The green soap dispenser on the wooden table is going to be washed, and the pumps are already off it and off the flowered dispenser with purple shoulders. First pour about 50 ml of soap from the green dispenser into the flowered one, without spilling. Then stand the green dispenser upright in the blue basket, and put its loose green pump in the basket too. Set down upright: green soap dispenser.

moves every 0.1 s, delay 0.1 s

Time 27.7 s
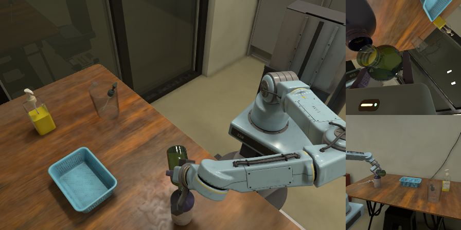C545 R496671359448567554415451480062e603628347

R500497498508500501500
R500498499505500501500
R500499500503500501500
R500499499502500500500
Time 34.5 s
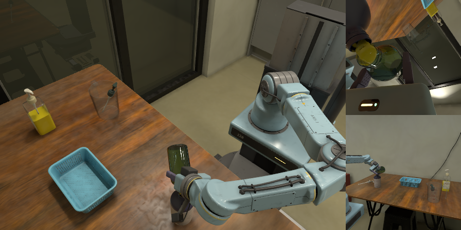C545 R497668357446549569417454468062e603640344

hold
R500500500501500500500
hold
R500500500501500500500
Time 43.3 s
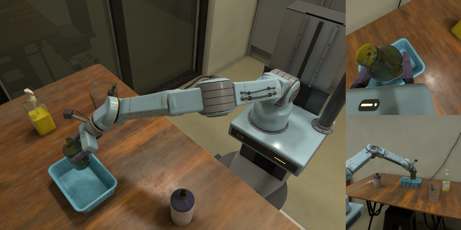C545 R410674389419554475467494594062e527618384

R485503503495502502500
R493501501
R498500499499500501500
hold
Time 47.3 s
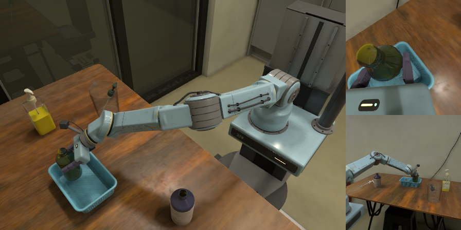C545 R403688387417549474470500595062e520632385

R500513500
R501506501
hold
R500500500
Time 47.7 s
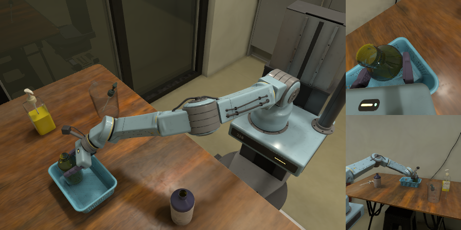C545 R403693387417549473469500595062e520637385

hold
hold
hold
R500501500
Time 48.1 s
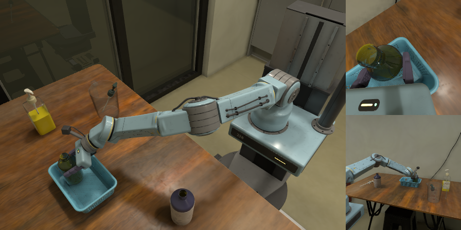C545 R403693387417549473469500595062e519637385

R500503500
R500505500
R500505500
R500504500
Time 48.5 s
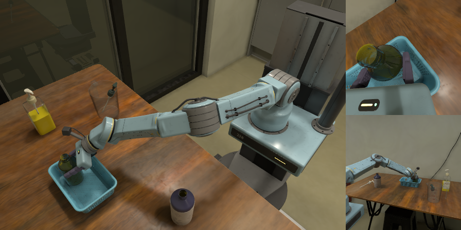C545 R403694387417549473469500595062e519638385

R500500500
hold
hold
hold
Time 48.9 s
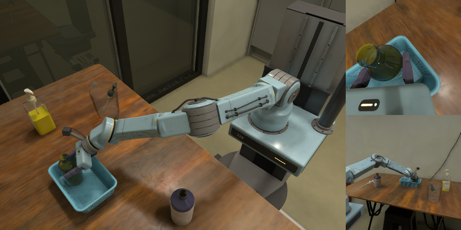C545 R403694387417549473470500595062e519638385

hold
hold
hold
hold
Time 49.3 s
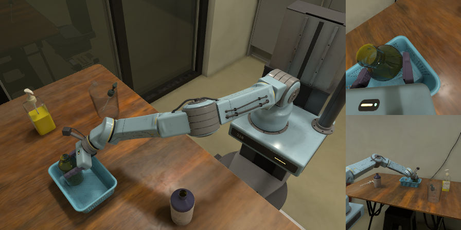C545 R403694387417549473469500595062e519638385

hold
hold
hold
hold
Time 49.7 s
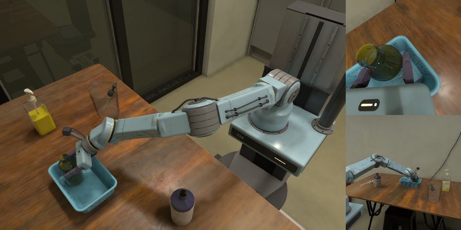C545 R403694387417549473469500595062e519638385

hold
hold
R500500500500500499510
hold
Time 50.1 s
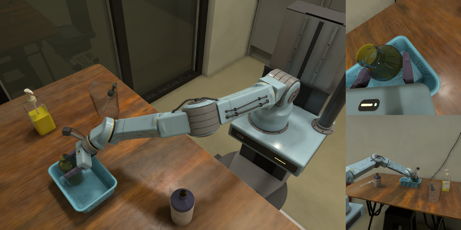C545 R403695387417549473469500595062e519638385

R499500502500500500500
R499500503
hold
hold
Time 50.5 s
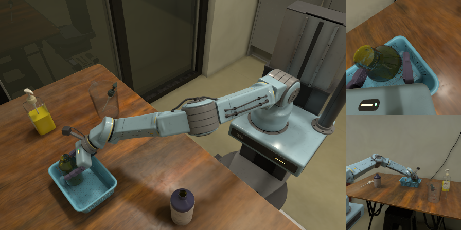C545 R403695387417550473469500595072e519638385

hold
hold
hold
R500500501
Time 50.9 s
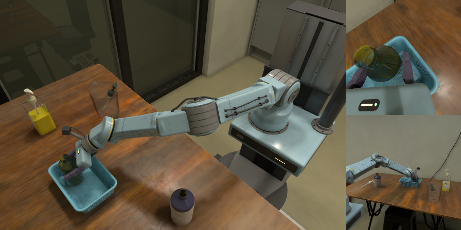C545 R403694387417550473469500595072e519638385

hold
hold
hold
R506496502
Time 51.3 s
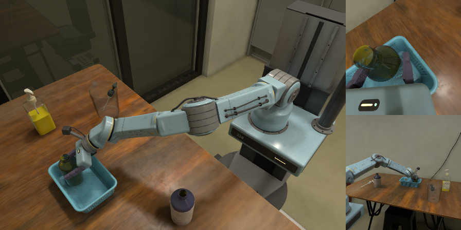C545 R403694388417550473469500595072e519638385

R514491505
R524485507
R529482510
R530480517502500497500
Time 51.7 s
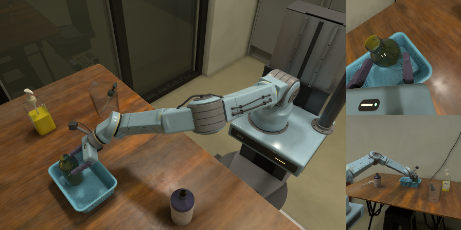C545 R410690390417549473469500595072e523633382

R528480526504500493500e513464504
R522481535506500489500
R516482541507500485500
R512484544508500484500e496468530
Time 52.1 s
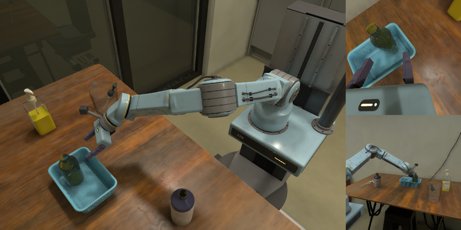C545 R421681402424560477469498595072e528618384

R511483544509500484500e496477526
R511484544509500484500e495485522
R510486545508500484496
R509489544508500484500
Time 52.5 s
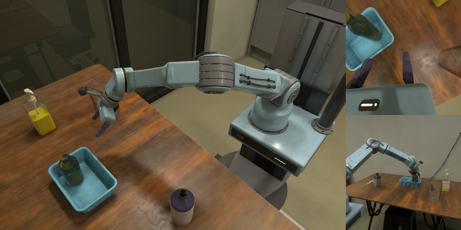C545 R427675421440579485467493594072e527607395

R507491545509500483492
R506494545509500483500
R504498544509500484494
R502500544509500485500
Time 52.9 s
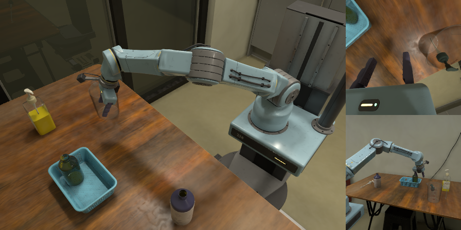C545 R430671440462592496465489593061e521607404

R500502544509500484491
R499505544509500484500
R498507543508500484492
R498507538507500486500
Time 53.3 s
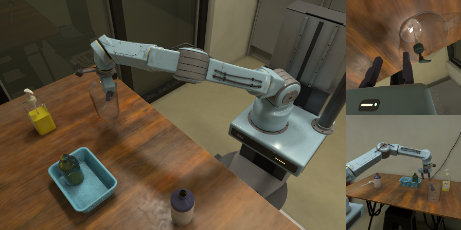C545 R430673459484598509462486591046e512614416

R498506532506500489500
R499504521504500493500
R500503514503500495500
R500502507
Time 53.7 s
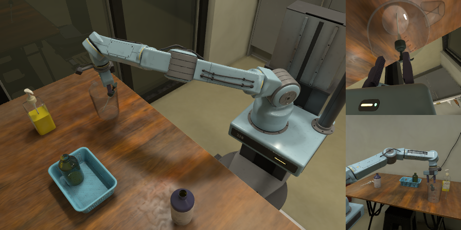C545 R430675471499599516460485590042e505623429

R499501502501500499497
hold
hold
hold
